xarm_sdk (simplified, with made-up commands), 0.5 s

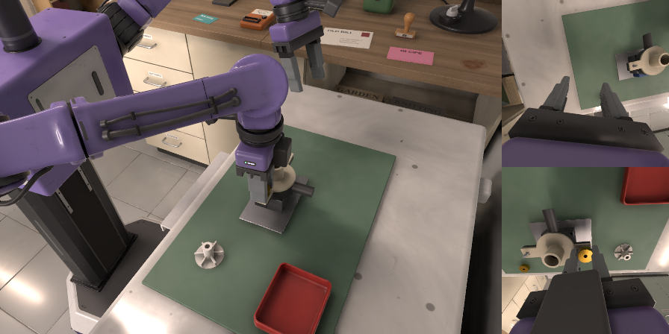R 554 -71 105, -1 0 -100, 2 -100 0, 25. L 565 187 167, 30 -16 -94, -47 -88 0, 57. Camera 704 -459 582, -28 64 -71, 94 35 -5
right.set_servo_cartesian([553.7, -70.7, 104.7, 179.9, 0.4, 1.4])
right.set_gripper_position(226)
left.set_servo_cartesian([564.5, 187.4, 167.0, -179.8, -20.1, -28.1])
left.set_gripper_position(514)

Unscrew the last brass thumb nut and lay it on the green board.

right.set_servo_cartesian([554.6, -110.9, 123.3, 180.0, -0.1, -12.8])
right.set_gripper_position(0)
left.set_servo_cartesian([562.1, 124.0, 161.0, -179.8, -20.1, -28.1])
